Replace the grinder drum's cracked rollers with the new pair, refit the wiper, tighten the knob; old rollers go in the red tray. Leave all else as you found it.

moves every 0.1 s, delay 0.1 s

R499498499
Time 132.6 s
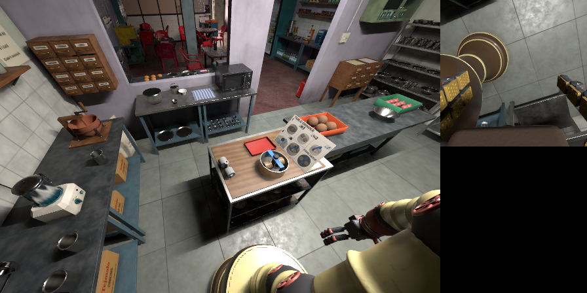C546 R632687289500600500600500503132e568543255

B503497500
B509491500
B518482500
B527474500
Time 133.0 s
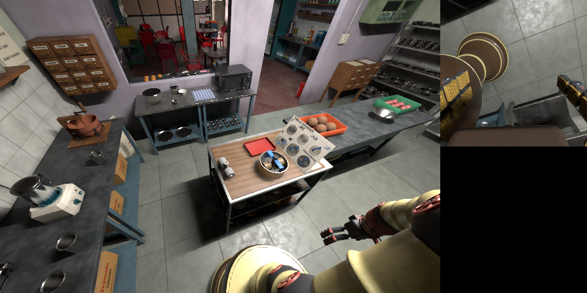C546 R633686290500600501600500503132e570542257

B535466500
B540460500
R501500501 B543457500
B544456500
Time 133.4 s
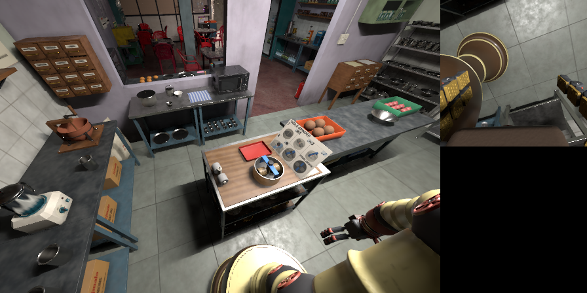C546 R632687290500600500600500503132e567543253

B543457500
B540461500
B535466500
B528473500
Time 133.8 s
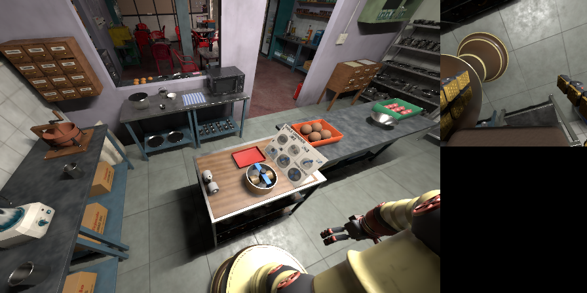C547 R631687289499600500600501503132e565543253

B519482500
B509491500
hold
hold
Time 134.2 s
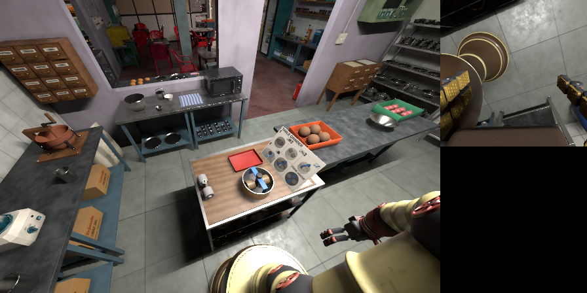C547 R630687288499600500600501503132e566542253

hold
hold
R497500509500506500460
R489500517500514500460
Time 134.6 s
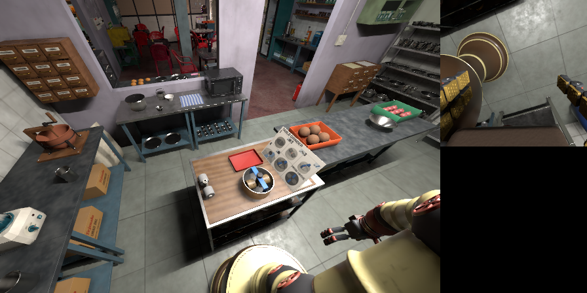C546 R632687290500600500600500503132e568543256

R480500529500525500460
R473501540500534500500
R470502547501538500500
R470503550502539500460
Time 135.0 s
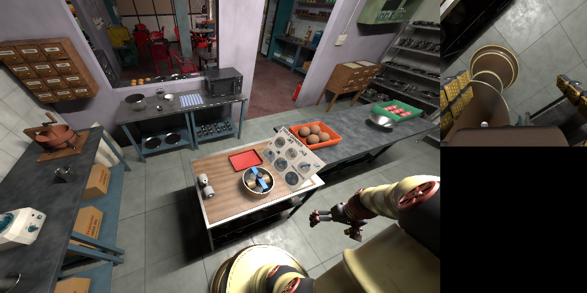C546 R623688303500600499593499463128e567543259

R470503550502540501460
R470502550502541501460
R470502549502541501460
R470502549502540501463
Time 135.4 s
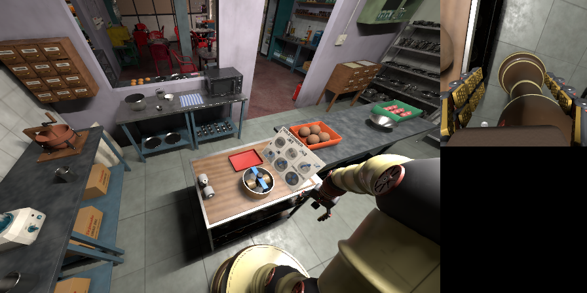C547 R611690324501600499557499418095e567544266

R470502549502540501500
R470502550501540501500
R470502550501541500500
R470502551502541500500
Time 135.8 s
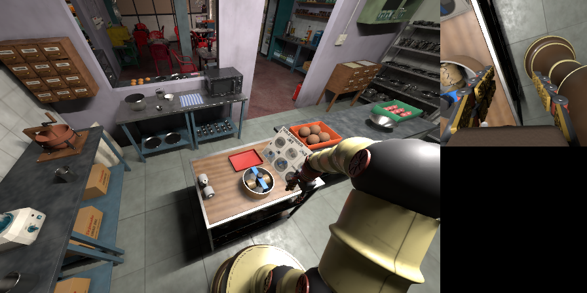C547 R599691344500600498503498400062e567547277

R470501550502541500500
R470501550502541501500
R470502550502541501500
R471503549502540500500
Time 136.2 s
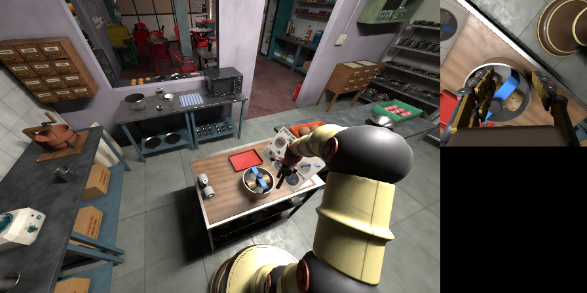C547 R586693365500600499447499415062e565551290

R472505548502539500500
R474508544501536500500
R480515533501527501500
R488519521502518501500
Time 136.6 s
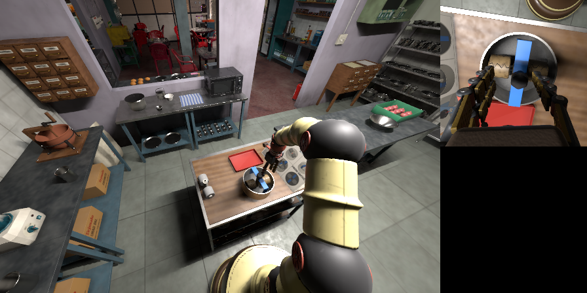C547 R575696384500600498411500454062e561558303

R495518509502509500500
R499512502502504500500
R500505499
hold
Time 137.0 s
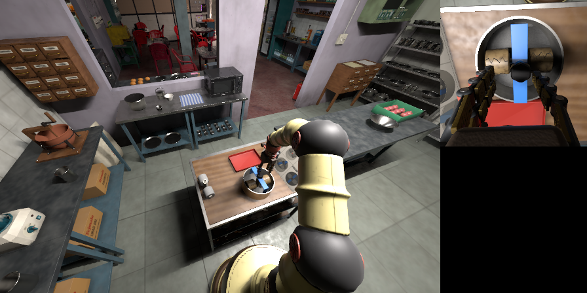C547 R572703387500600500406500466062e561563310

hold
hold
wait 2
R500497498
hold
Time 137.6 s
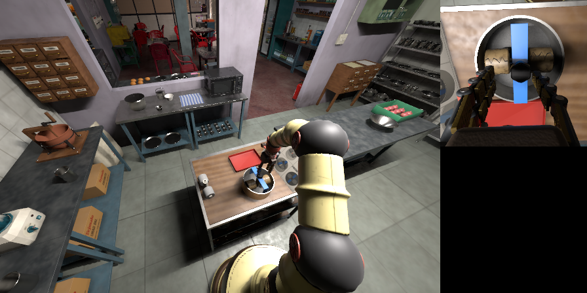C547 R572703388500600500406500466062e561563310

hold
hold
R496502500
R491506500500500500494
R490514500
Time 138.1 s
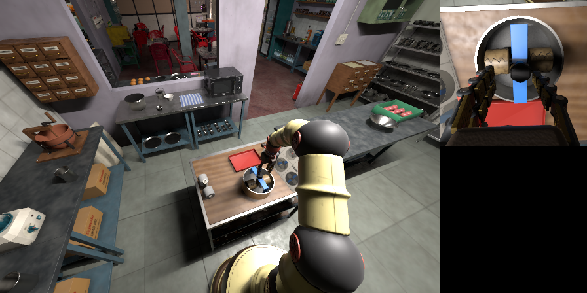C547 R572703388500600500406500466062e560563310

R492519499
R496522498
R499520499500501501500
R501515499
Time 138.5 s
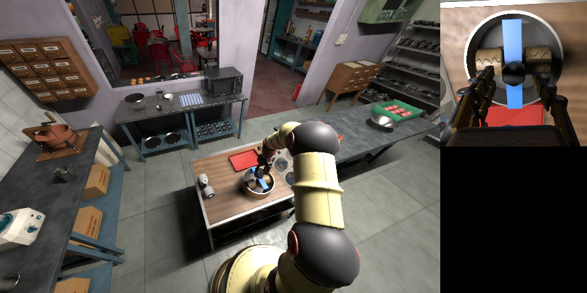C547 R568711388500600500406500466061e560567314

R501508499
hold
R500500498
hold
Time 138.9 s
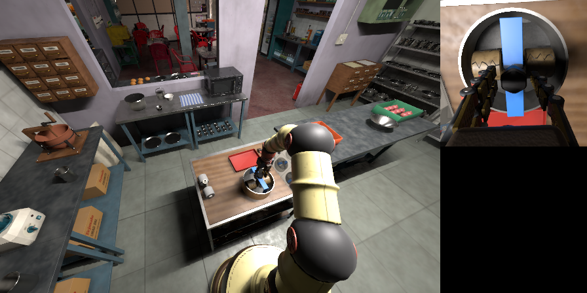C547 R568716388499600499406499466056e560570316

R500499499500500500460
R500498500500500500460
R500498499500500500460
hold
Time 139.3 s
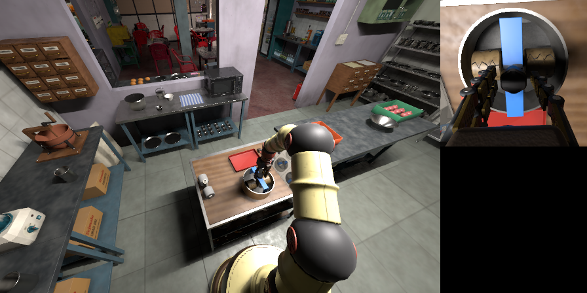C547 R568716388499600499406499466056e560570316

R500498498500500500460
R501498499501500500460
R501498499501499500490
R501498499500500500490
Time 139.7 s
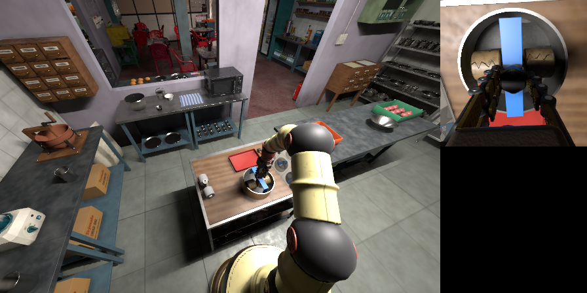C547 R568716388499600500406499466041e560570316

R501498499500500499490
hold
hold
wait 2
R501498499500477500500
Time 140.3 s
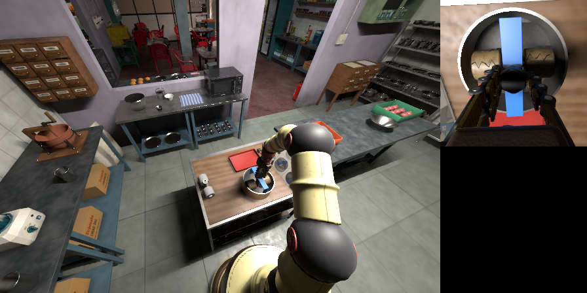C547 R568716388499600500406499466041e560570316

R501498499500453500500
R501498499500442500500
R501498499500441500500
R501498500501441500500
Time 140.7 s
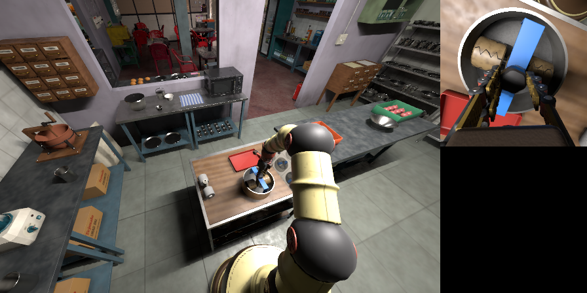C547 R569716388499600499435499424041e560570316

R501498500500441500500
R501498500500442500500
R501498500500442501500
R500498500500442501500
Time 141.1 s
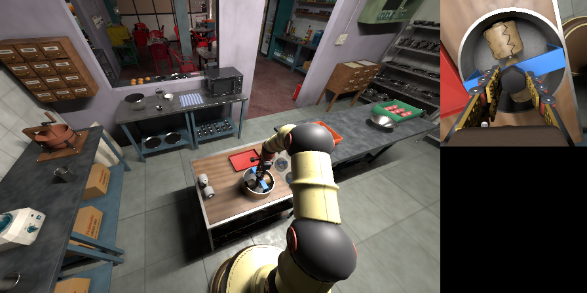C547 R569716388500600499524499403041e560570317

R500498500500442500500
R500498500501442500500
R500498500501442501500
R500498500500442501500
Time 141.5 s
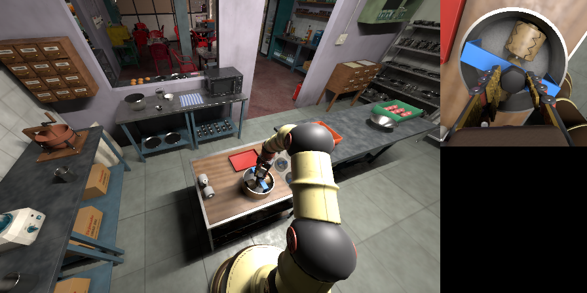C547 R568716388500600499583500444041e560570316

R500498500500442501500
R500498499500442501500
R500498499500442501500
R500498499500442501500
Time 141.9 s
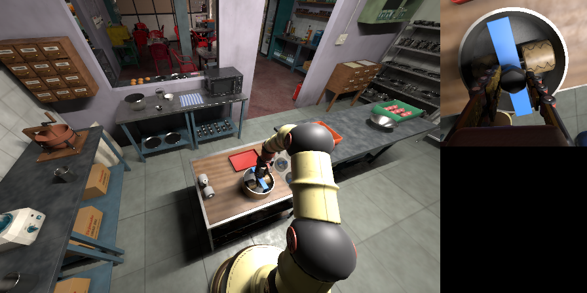C547 R569716388500600499597500523041e560570317

R500498499500441501500
R500498499500441501500
R500498499500442501500
R500498499499442501500
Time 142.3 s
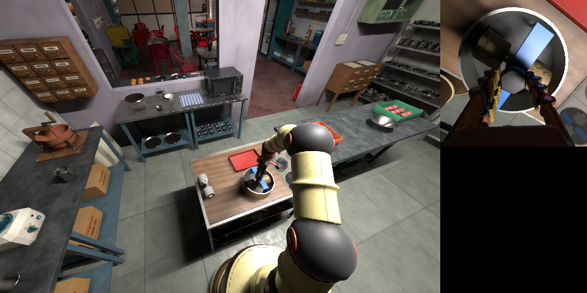C547 R569716388500600500547500588041e560570316

R500498499499442500500
R500498498499442500500
R500498498499444500514
R500498498499453500511
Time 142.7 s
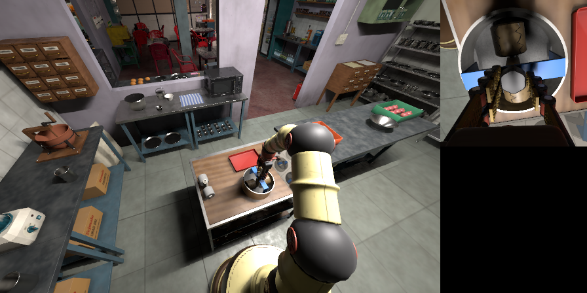C547 R568716388500600500467500594041e560570316

R500498498499465500500
R501498498499480500500
hold
hold
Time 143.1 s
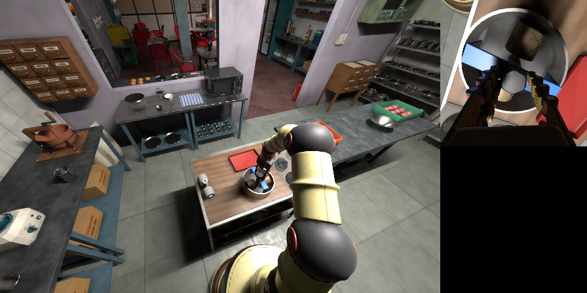C547 R568716388499600500424500565049e560570316

R500499500500501500500
R500499500500506500500
R500498499500515500500
R500498499500532500500
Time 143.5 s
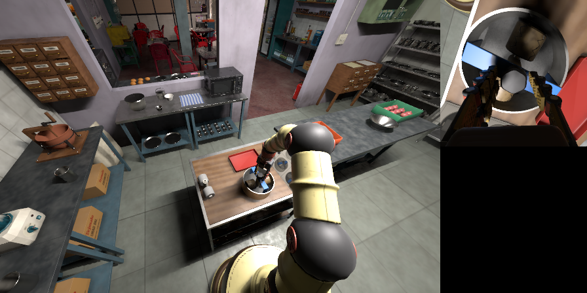C547 R569716388499600499427500569052e560570316

R500498499500548500500
R500498499500556500500
R500498499500558499500
R500498499500558499500
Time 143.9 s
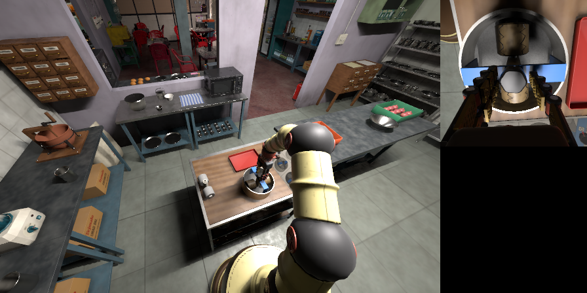C547 R568716388499600499476500597052e560570316

R500499498500558500500
R500499498500558500500
R500499499500558500500
R500498499500558500500
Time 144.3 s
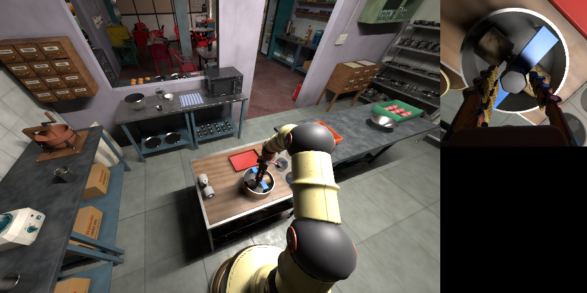C547 R569716388499600500556501583052e560570316

R500498499500558500500
R501498499500558499500
R501499499500558499500
R500499499500558500500
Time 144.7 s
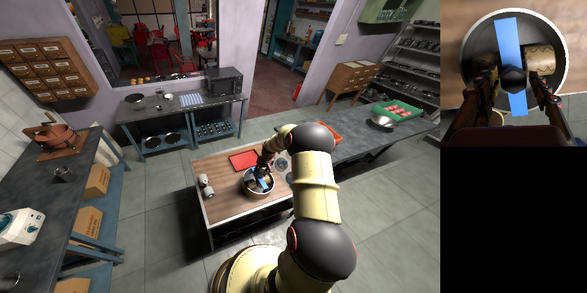C547 R569716388500600500599500514052e560570316

R500498499500558500500
R500498499500558500500
R500498499500558500500
R500499498500558500500
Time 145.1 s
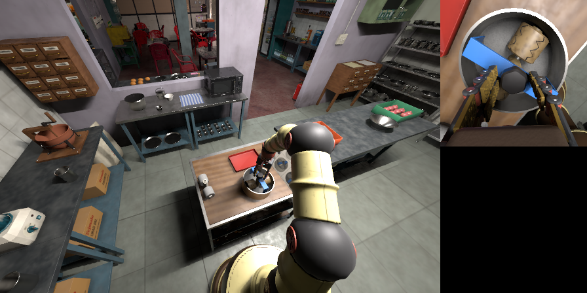C547 R568716388500600499569500428052e560570316

R500498499500558500500
R500498499500558500500
R500498499500558500500
R500499498500558500500
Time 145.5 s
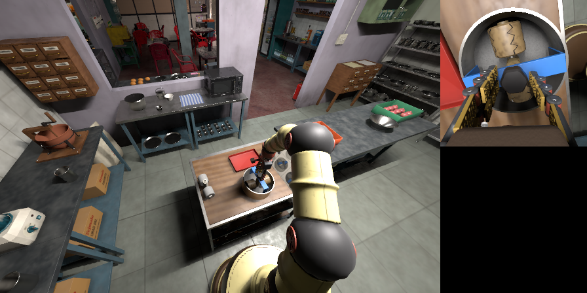C547 R568716388499600499504499400052e560570317

R500499498500558499500
R500498499500558499500
R500498499500556500460
R500498499501541500460
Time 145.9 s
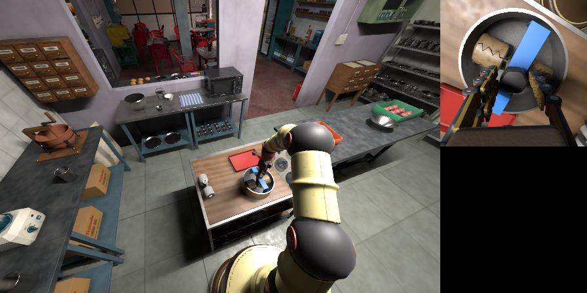C547 R568716388500600499428499430052e560570317

R500499499501524500460
R500498499500511500500
R500498499500504500460
R500498499500500500460
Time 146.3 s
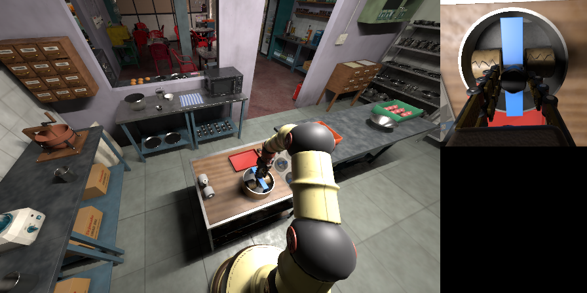C547 R568716388499600500406499466041e560570316

hold
hold
hold
hold
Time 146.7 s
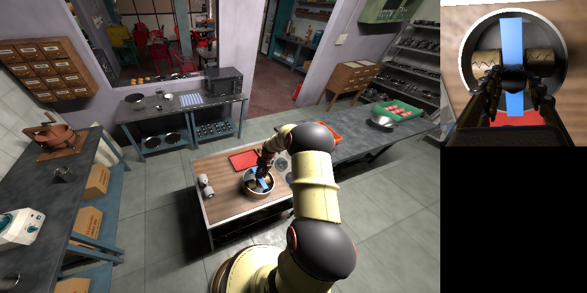C547 R568716388499600500406499466040e560570316

R500498499500477500500
R500498499500453500500
R500498499500442500500
R500498499500442500500
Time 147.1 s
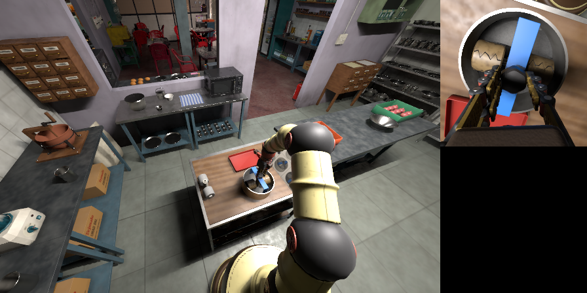C547 R568716388500600499436499423040e560570316

R500498499500442500500
R500498499500442500500
R500498499500442501500
R500498499500442501500
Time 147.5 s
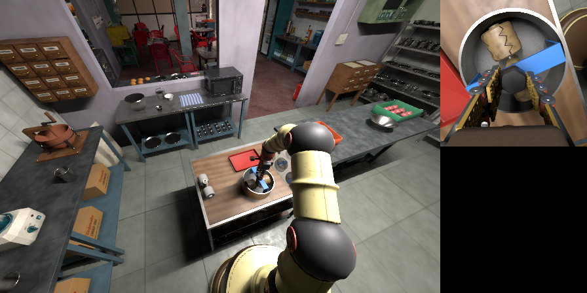C547 R568716388500600499503500400040e560570316

R500498499500442500500
R500498499500442500500
R500498499500442501500
R500498499500442501500
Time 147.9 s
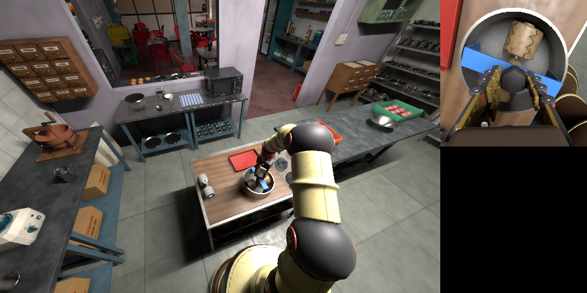C547 R568716388500600500576500435040e560569316

R500498499500442500500
R500498499500442500500
R500498499500442501500
R500498499500442501500
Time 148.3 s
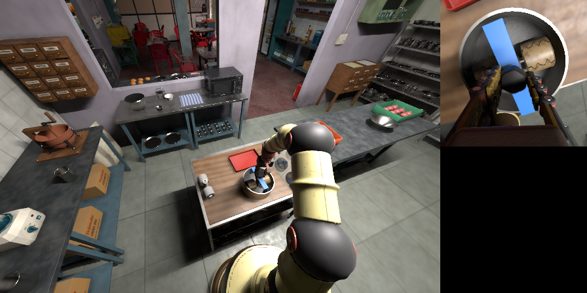C547 R568716388500600500599500513040e560569316

R500498499500442500500
R500498499500442500500
R500498499500441501500
R500498499500441500500
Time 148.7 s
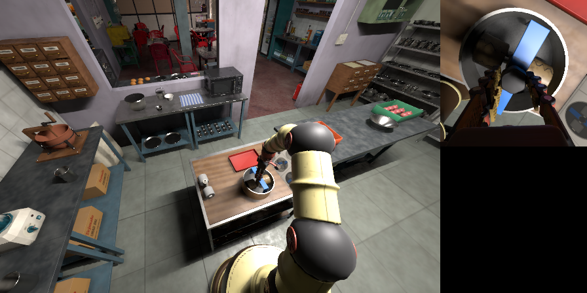C547 R568716388500600500557500582040e560569316

R500498499499442500500
R500498499499442500500
R500498499500442500500
R500498499500444500514
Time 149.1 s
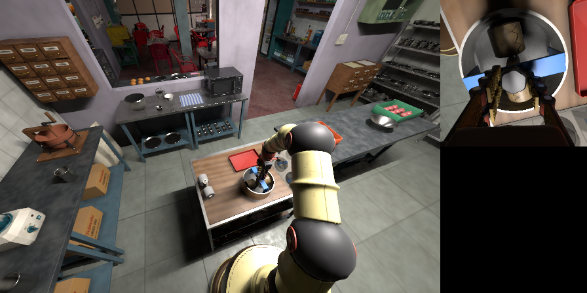C547 R568716388500600500477500597040e560569316

R500498499499453500512
R500498499499465500500
R500498499500480500500
hold
